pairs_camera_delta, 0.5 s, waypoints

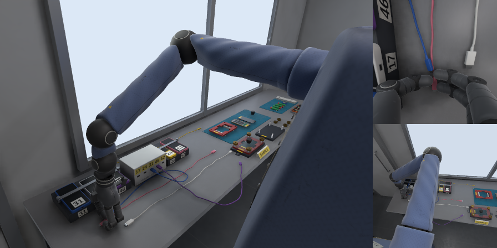R -288 351 861, -11 90 43, 73 37 -58, 3, tips 0 -16 158, 15 6 160, -15 15 160. Base. Camera 707, 4 -90 -44

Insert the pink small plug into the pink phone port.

position x=+9 y=-11 z=-14 grip=-3 thumb thumb_x=+0 thumb_y=+3 thumb_z=-2 index index_x=+0 index_y=-1 index_z=-1 middle middle_x=+0 middle_y=-4 middle_z=-1 | base forward=+0 left=+0 turn_left=+0.0
